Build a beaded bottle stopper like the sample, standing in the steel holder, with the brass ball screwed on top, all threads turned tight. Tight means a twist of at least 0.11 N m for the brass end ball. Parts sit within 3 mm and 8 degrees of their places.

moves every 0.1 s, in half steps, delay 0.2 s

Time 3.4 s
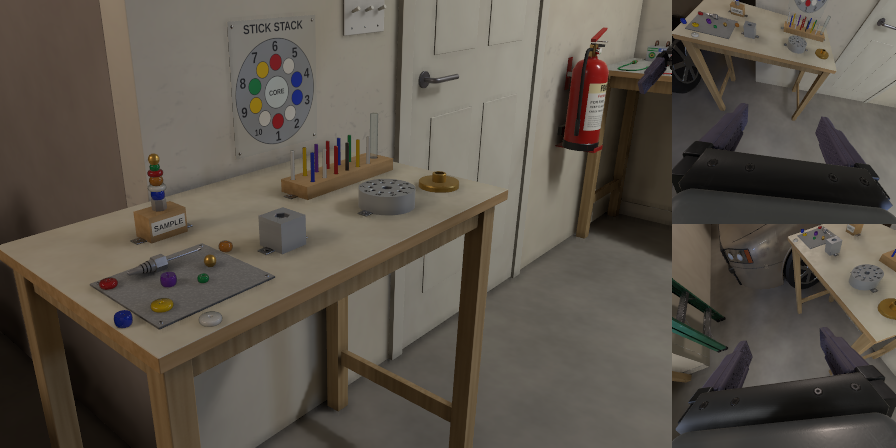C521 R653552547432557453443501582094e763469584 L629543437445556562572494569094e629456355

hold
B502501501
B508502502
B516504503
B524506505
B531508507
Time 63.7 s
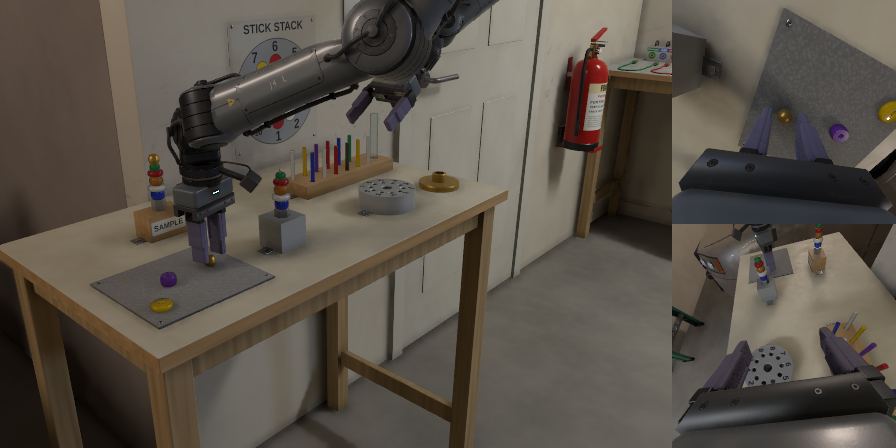C521 R517574581443557440428501569094e616490640 L446611495500600500450500414034e516519460

L500510500
hold
hold
L500500500500500500466
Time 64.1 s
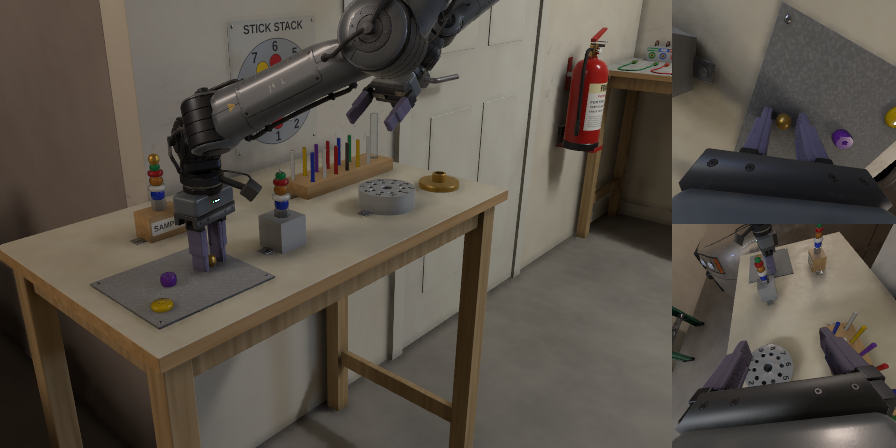C521 R517574581443557440428501569094e616490640 L446614495500600500450500414034e515518461

hold
hold
hold
hold
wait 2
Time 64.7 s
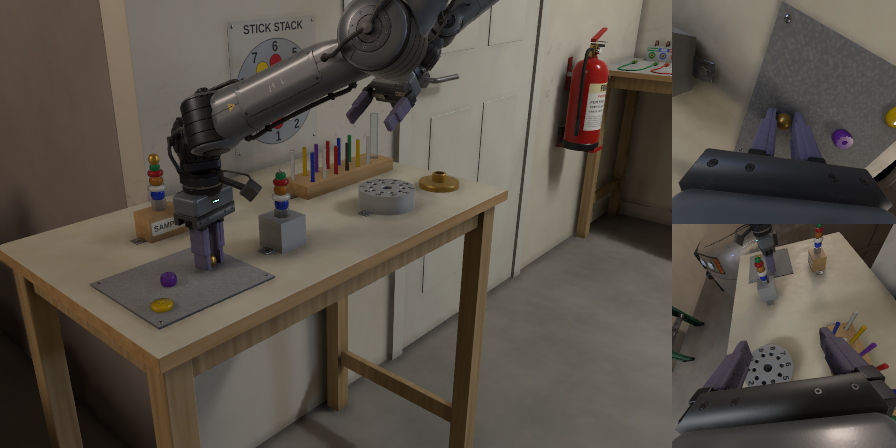C521 R517574581443557440428501569094e616490640 L446614495500600500450500414021e515518461

hold
L503474503500492500500
L506448505500478500500
L512440511500450500500
L520442517500424500500
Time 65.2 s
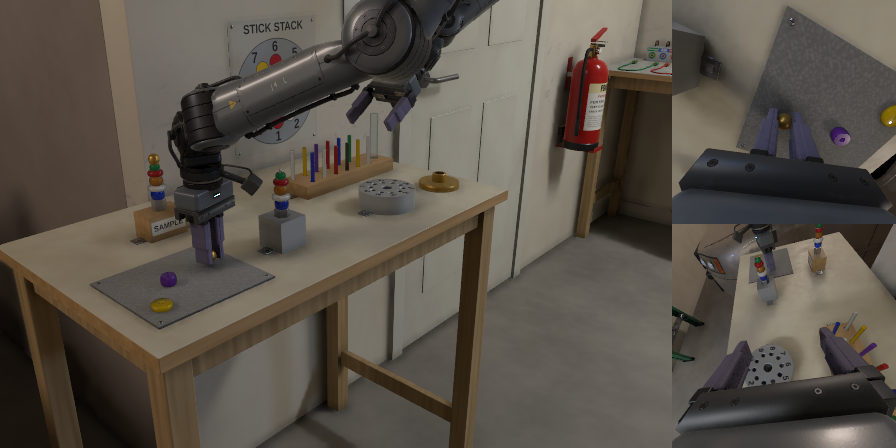C521 R517574581443557440428501569094e616490640 L446610495500600500454500411020e516519460

L529442521499412498500
L532442522499410498500
L530444523498412501500
L530448524498414501500
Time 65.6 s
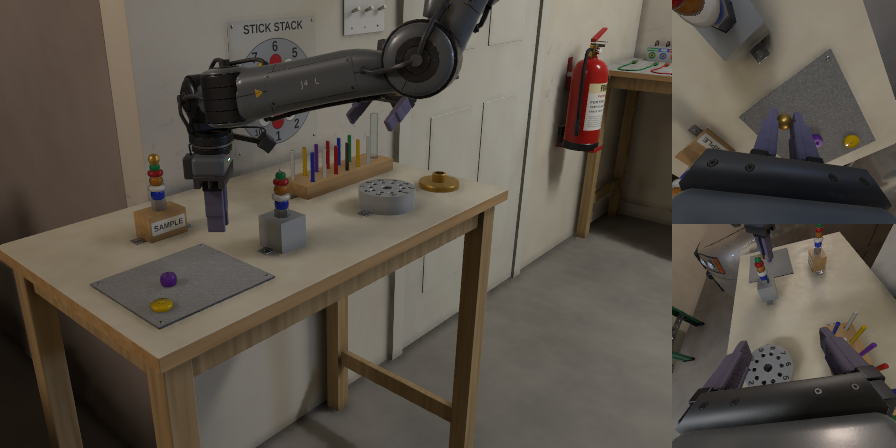C521 R517574581444557440428501569094e616490640 L450599498500600501500501400020e528525464

L531448526500412500500
L533448528500410500500
L538452528499410498500
L539456532500412500500
